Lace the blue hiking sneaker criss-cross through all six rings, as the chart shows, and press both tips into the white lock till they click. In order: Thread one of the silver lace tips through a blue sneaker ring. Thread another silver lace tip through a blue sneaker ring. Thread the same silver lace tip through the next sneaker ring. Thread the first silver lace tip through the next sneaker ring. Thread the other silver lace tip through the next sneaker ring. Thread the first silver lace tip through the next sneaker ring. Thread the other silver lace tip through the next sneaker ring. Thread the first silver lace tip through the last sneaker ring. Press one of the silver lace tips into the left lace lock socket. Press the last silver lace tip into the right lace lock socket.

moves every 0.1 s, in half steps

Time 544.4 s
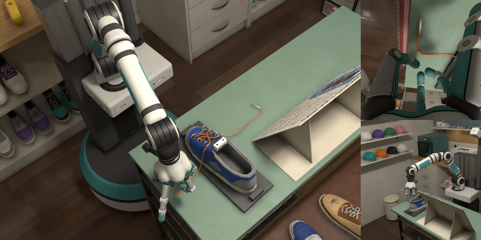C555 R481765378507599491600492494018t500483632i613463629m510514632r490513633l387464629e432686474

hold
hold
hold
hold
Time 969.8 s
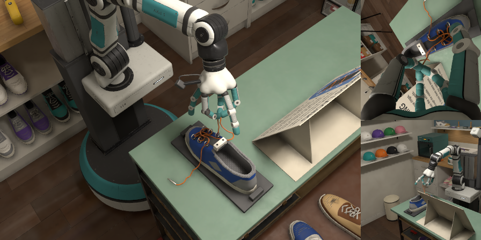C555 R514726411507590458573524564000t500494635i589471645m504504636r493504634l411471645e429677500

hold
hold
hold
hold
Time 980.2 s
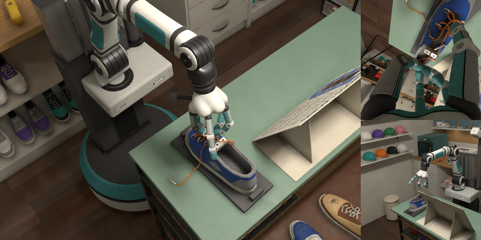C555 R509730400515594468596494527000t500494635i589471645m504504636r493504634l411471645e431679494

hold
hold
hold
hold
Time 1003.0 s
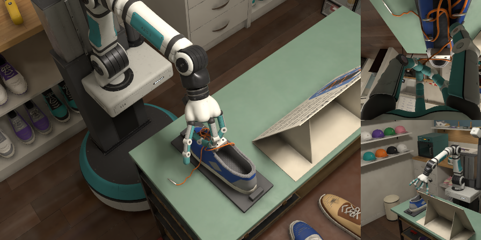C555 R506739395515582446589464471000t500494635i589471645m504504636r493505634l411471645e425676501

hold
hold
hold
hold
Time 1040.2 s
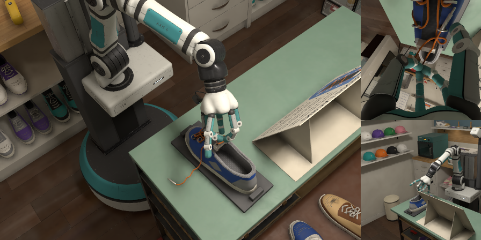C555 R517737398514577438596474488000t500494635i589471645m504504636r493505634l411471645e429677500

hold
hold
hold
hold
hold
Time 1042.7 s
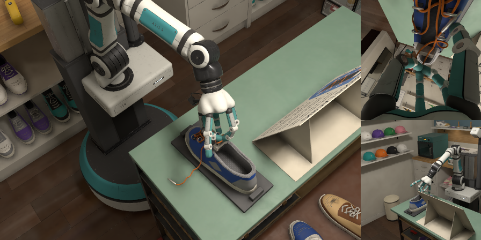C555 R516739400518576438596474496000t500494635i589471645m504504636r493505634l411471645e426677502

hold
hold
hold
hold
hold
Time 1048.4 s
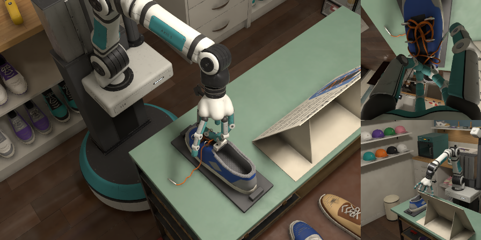C555 R510746406498592461591486462000t500494635i589471645m504504636r493505634l411471645e434679495

hold
hold
R496498500
hold
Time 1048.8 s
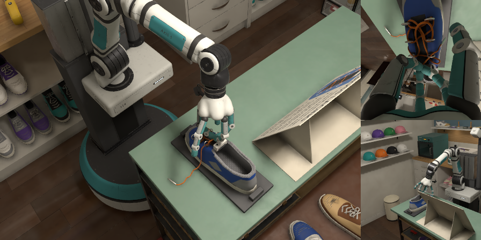C555 R510746406498592461591486462000t500494635i589471645m504504636r493505634l411471645e434679496

hold
hold
hold
hold
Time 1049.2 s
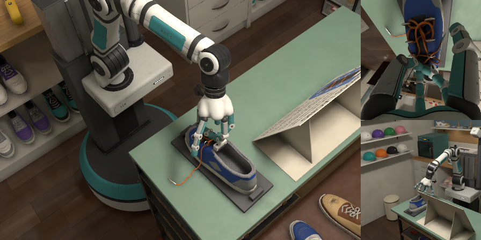C555 R510746406498592461591486462000t500494635i589471645m504504636r493505634l411471645e433679496

hold
hold
hold
hold
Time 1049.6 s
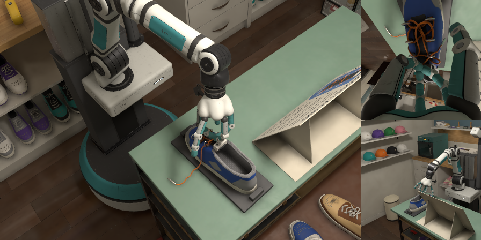C555 R510746406498592461591486462000t500494635i589471645m504504636r493505634l411471645e433679496

hold
hold
hold
hold
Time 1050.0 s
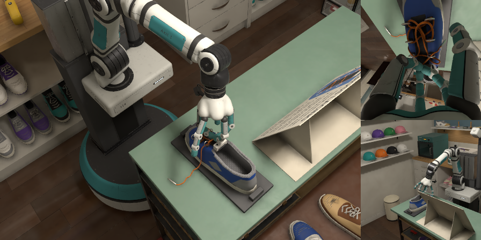C555 R510746406498592461591486462000t500494635i589471645m504504636r493505634l411471645e433679496

hold
hold
hold
hold
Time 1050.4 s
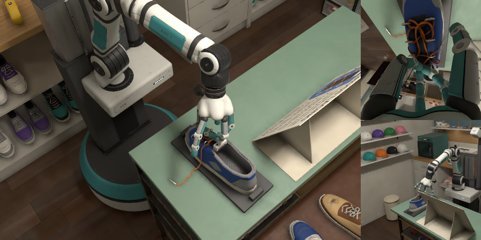C555 R510746406498592461591486462000t500494635i589471645m504504636r493505634l411471645e433679496

hold
hold
hold
hold
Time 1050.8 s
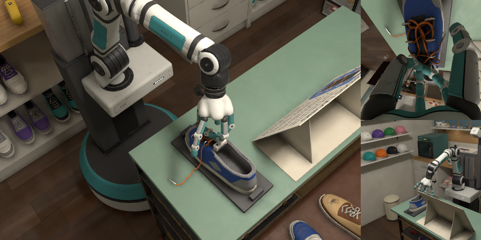C555 R510746406498592461591486462000t500494635i589471645m504504636r493505634l411471645e433679496

hold
hold
hold
hold
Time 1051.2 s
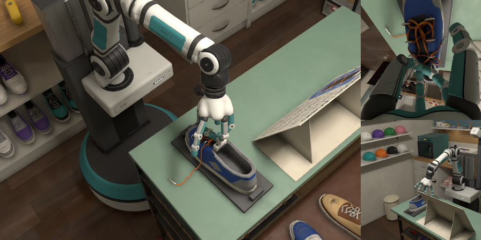C555 R510746406498592461591486462000t500494635i589471645m504504636r493505634l411471645e433679496

hold
hold
hold
hold
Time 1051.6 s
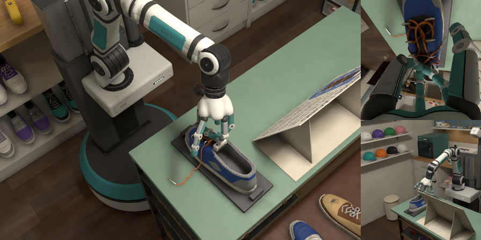C555 R510746406498592461591486462000t500494635i589471645m504504636r493505634l411471645e433679496

hold
hold
hold
hold
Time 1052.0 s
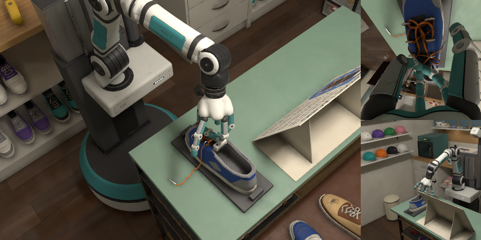C555 R510746406498592461591486462000t500494635i589471645m504504636r493505634l411471645e433679496

hold
hold
hold
hold
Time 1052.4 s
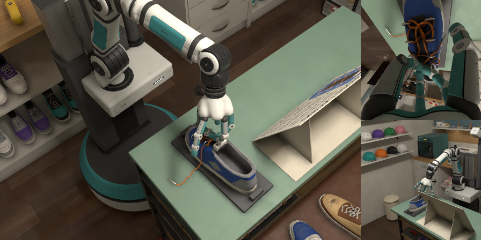C555 R510746406498592461591486462000t500494635i589471645m504504636r493505634l411471645e433679496

hold
hold
hold
hold
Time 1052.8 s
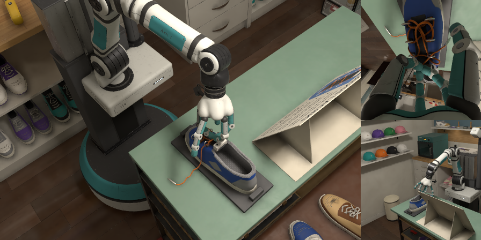C555 R510746406498592461591486462000t500494635i589471645m504504636r493505634l411471645e433679496

hold
hold
hold
hold
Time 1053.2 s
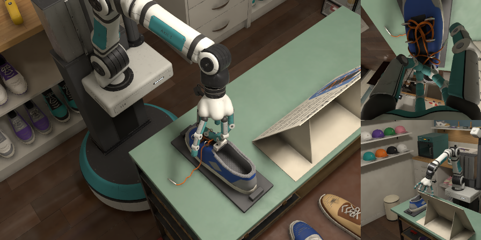C555 R510746406498592461591486462000t500494635i589471645m504504636r493505634l411471645e433679496

hold
hold
hold
hold
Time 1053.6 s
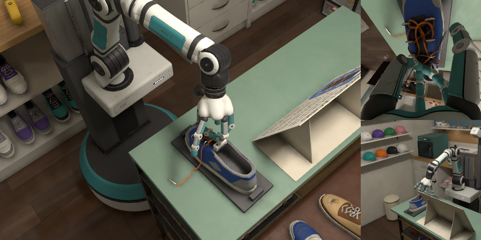C555 R510746406498592461591486462000t500494635i589471645m504504636r493505634l411471645e433679496

hold
hold
hold
hold
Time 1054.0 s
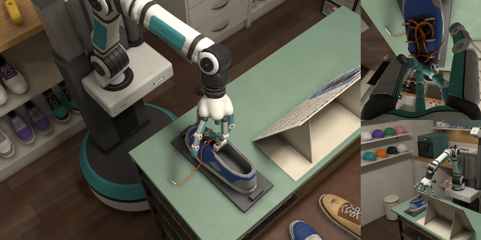C555 R510746406498592461591486462000t500494635i589471645m504504636r493505634l411471645e433679496

hold
hold
hold
hold
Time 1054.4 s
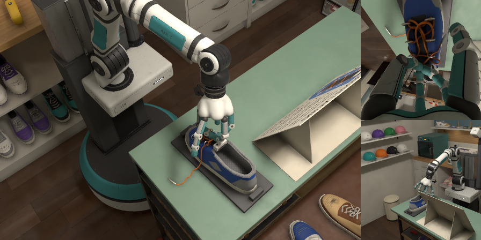C555 R510746406498592461591486462000t500494635i589471645m504504636r493505634l411471645e433679496

Rt500510491i502499500m493492493r507495493l498500499
R496496502t500503494i509497495m497498494r504499495l489497494
Rt500495497i516495491m502504496r500505498l481494488
R494498502t500492498i513496492m504508498r498507499l483494489
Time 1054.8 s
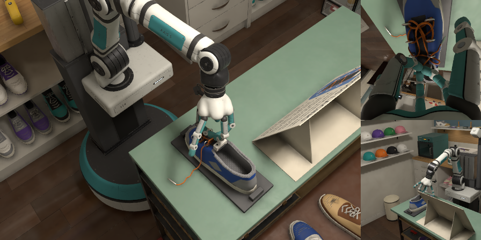C555 R510746406498592461591486462001t500492633i601467639m505506633r493507632l398467638e433679496

R494498502t500492499i512496491m504508499r498507500l488496491
R496496502t500495500i508497493m502505500l492497493
R496492502t500499500i508497493m501501500r500501500
R496488504
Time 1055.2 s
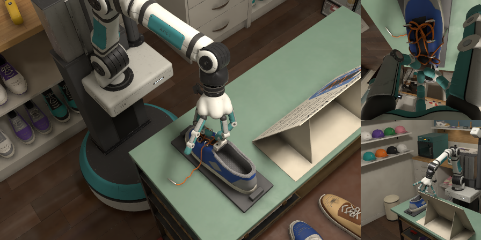C555 R509745406498592461591486462013t500486633i612463630m508512633r492512632l388463630e433679496

R494482508
R495476514
R497476522
R501482528
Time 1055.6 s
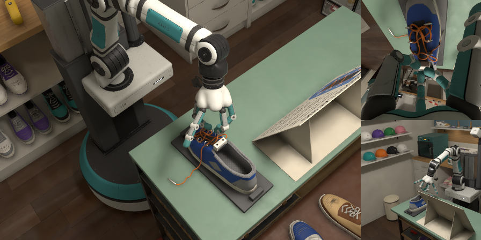C555 R509741410498592461591485462012t500486633i613463629m508511633r492511632l388463629e431678498

R505490528
R507496522
R503498512
R498498504
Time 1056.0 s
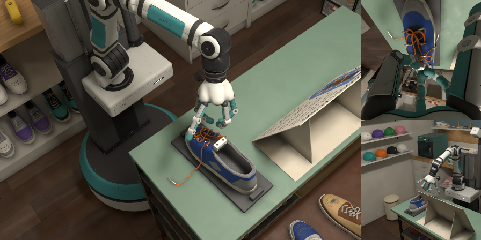C555 R511740414498592461591486462012t500486633i613463629m508511633r492511632l388463629e430678500

hold
hold
R500502504494508498500
R505508512488516499500
R509514520480522499500
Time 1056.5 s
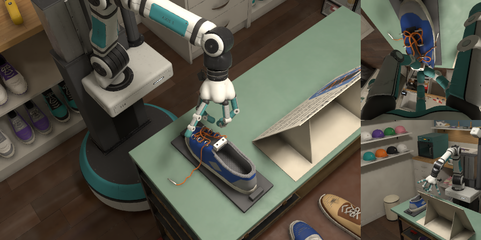C555 R512741415496590457589483457012t500486633i613463629m508511633r492511632l388463629e430677500

R511522523472530499500
R513524527468532498500
R513522527470530498500
R509516522476524497500
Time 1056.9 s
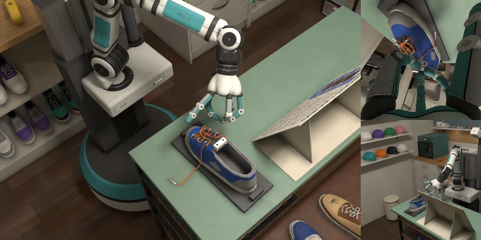C555 R515746421484577439576470442012t500486633i613463629m508511633r492511632l388463629e434678502

R505512514484518497500
R500506506492508498500
hold
R496498500500500500500
hold
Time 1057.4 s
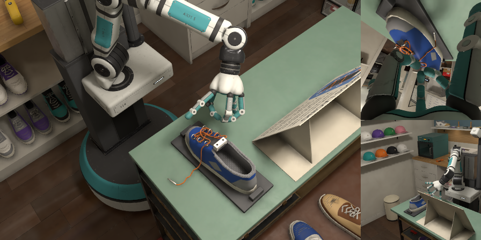C555 R516747422481574435572466440012t500486633i613463629m508511633r492511632l388463629e436678502

R498498500
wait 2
R498492500
R498480500e500484500
R496466500e500466500
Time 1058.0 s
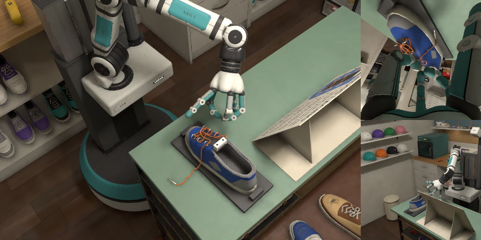C555 R516745422481574435572466440012t500486633i613463629m508511633r492511632l388463629e436677502

R496456500e500458500
R498450500e500458500
R498446500e500458500
R498452500e500458500
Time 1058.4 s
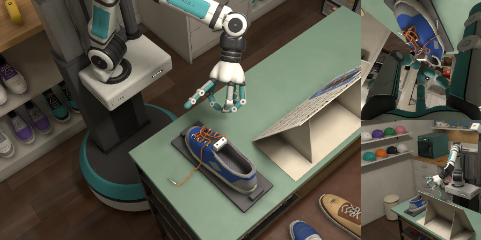C555 R516733422481574435572466440012t500486633i613463629m508511633r492511632l388463629e436668502

R496458500e500460500
R496460500e500460500
R496458500e500460500
R498456500e500460500
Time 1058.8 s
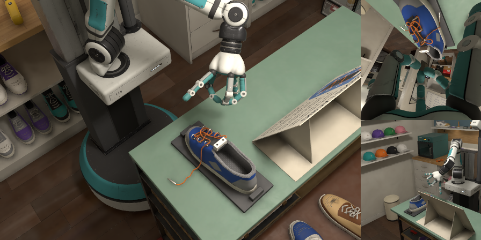C555 R516725422481574435572466440012t500486633i613463629m508511633r492511632l388463629e436659502

R498458500e502460500
R498460500e502460500
R496460500e500460500
R496460500e500460500
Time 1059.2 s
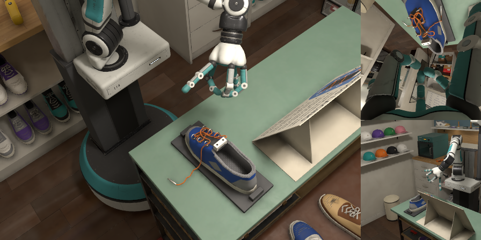C555 R516717422481574435572466440012t500486633i613463629m508511633r492511632l388463629e436650502

R496458500e500460500
R498458500e502460500
R498466500e502460500
R496478500e504468500
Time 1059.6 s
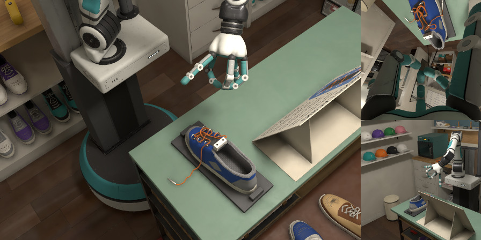C555 R516708422481574435572466440012t500486633i613463629m508511633r492511632l388463629e436641502

hold
hold
hold
hold
hold
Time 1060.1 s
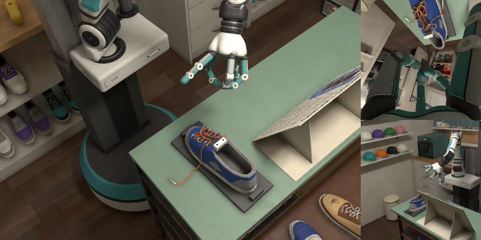C555 R516708422481574435572466440012t500486633i613463629m508511633r492511632l388463629e436639502

R498502502497512490500
R500510506493526478500
R503520512488544463500
R503526514485558449500
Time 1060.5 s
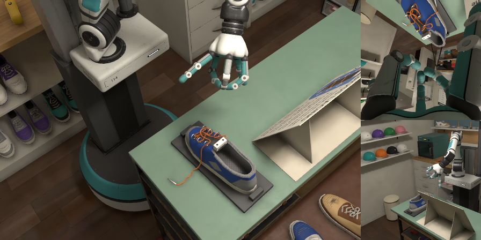C555 R516710423480574435552452430012t500486633i613463629m508511633r492511632l388463629e437639502

R501530514485564445500
R501530516485564445500
R503530516483568443500
R503530518483570441500
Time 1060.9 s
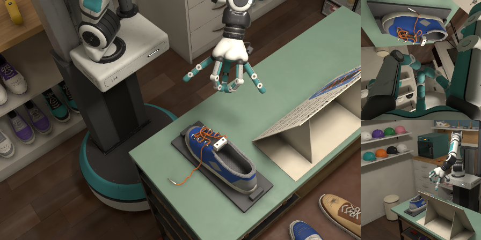C555 R517717427479574436489433426012t500486633i613463629m508511633r492511632l388463629e440640502

R505532518483570441500
R503530516483564445500
R503526512488540467500
R500522508498510494500
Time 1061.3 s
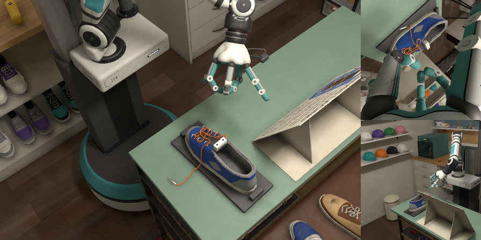C555 R519724430479574437439439449012t500486633i613463629m508511633r492511632l388463629e442641502

R498516502507474526500
R498510498515446551500
R498508496517434563500
R498510496519432563500
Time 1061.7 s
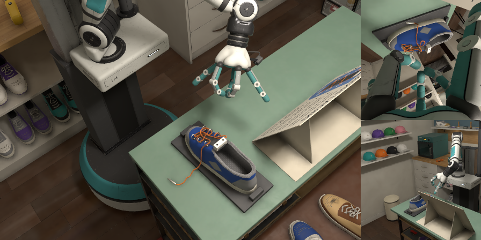C555 R519727430476573436470432433012t500486633i613463629m508511633r492511632l388463629e445642501

R498510496521436561500
R496508496519438561500
R498508496519438561500
R498508496521436565500
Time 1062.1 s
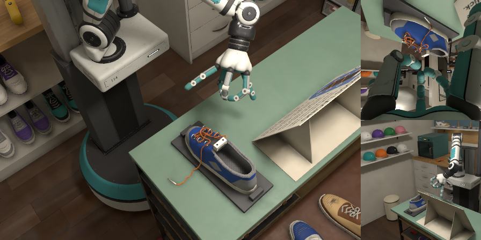C555 R519730429474571434545449427012t500486633i613463629m508511633r492511632l388463629e448643500

R498508496524434567500
R498510496524434567500
R498510496523436565500
R498508496525438567500
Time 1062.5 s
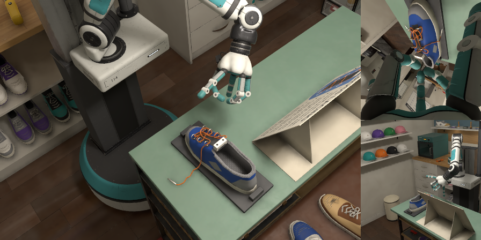C555 R519732428471569433587490452012t500486633i613463629m508511633r492511632l388463629e450644499

R498508496525438567500
R498510496525436567500
R498510496528438569500
R498508496528440569500
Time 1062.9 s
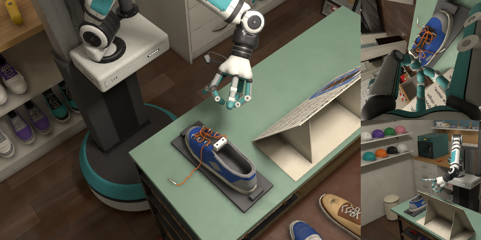C555 R519735427468566432587549507012t500486633i613463629m508511633r492511632l388463629e454646498

R498508496527442565500
R496508498527444563500
R496508496527442565500
R498510496529440567500
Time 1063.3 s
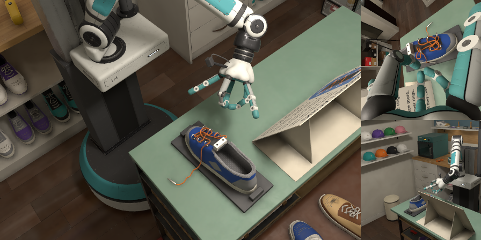C555 R519737426465564432540576551012t500486633i613463629m508511633r492511632l388463629e456648498

R498510496532442568500
R498510496532442568500
R498510496532442568500
R498508496532442568500
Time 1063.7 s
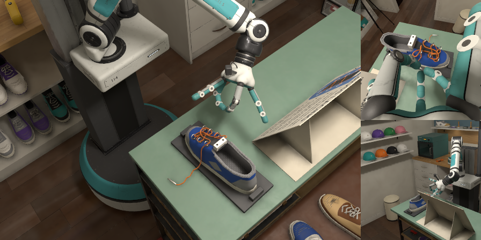C555 R519740425463562431473564572012t500486633i613463629m508511633r492511632l388463629e459649497

R498508496532444570500
R498510496532446568500
R496514494529454557500
R491518490522466543500
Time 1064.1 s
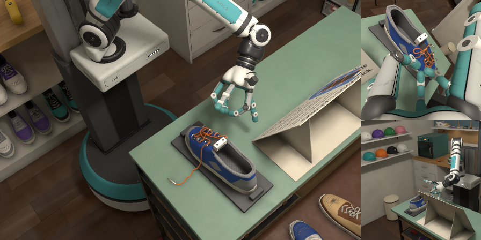C555 R519743424460559430423520561012t500486633i613463629m508511633r492511632l388463629e462651496

R489524487511482523500
R489528483504494508500
R487530481
R487530483
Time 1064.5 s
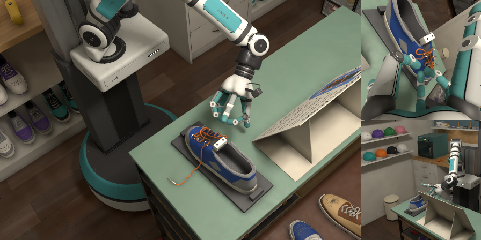C555 R517749421459559430417507555012t500486633i613463629m508511633r492511632l388463629e464654493

R489524487
R491514490
R496506496500498500500
hold
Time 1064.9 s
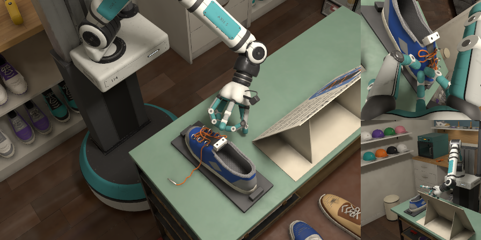C555 R516753418460559430416508554012t500486633i613463629m508511633r492511632l388463629e465655492

hold
hold
hold
R494500496498504498500
R490502493496506498500
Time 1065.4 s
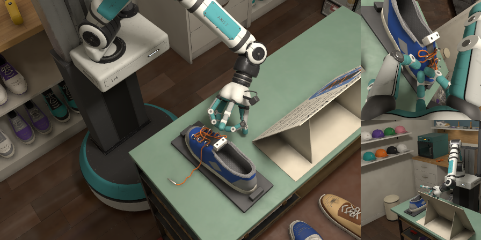C555 R516753418459558430417509556012t500486633i613463629m508511633r492511632l388463629e465655492

R489504489494506498500
R489506489494504498500
R491506490496502498500
R493506490
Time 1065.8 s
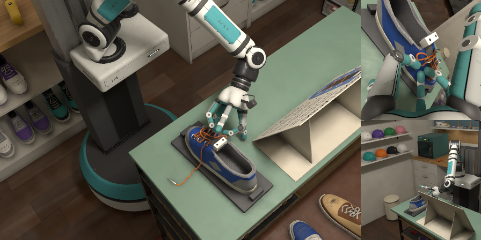C555 R514755416458556429419511557012t500486633i613463629m508511633r492511632l388463629e466656490

R494504492
R496502494
hold
hold
Rt500502500m499498500r501499500
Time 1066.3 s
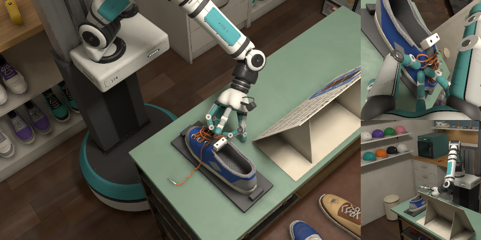C555 R514756415458556429419511557012t500486633i613463629m508511633r492511632l388463629e467657490

Rt500505500m497496500r503496500
R496498500t500505500m497496500
Rt500505500m496496499r503496500
Rt500505500m496495500r503496500
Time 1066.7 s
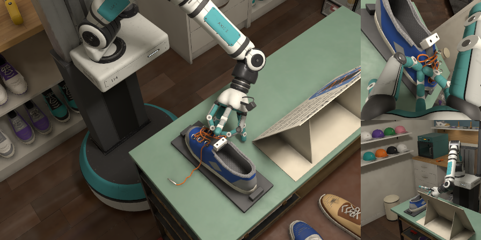C555 R514756415458556429419511557004t500491633i613463629m507508633r493508633l388463629e467656490

Rt500505500m495495501r504496501
Rt500505500m495495501r505495502
Rt500506499m494494499r506495500
Rt500507499r506494498
